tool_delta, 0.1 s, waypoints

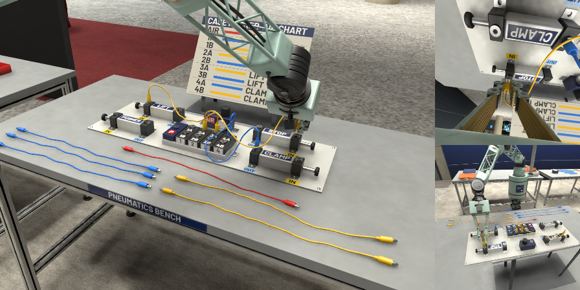R 260 471 964, 29 70 65, -91 0 41, 12. Camera 567, 1 49 87, 100 -3 0

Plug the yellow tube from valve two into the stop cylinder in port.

R504500503500500500488
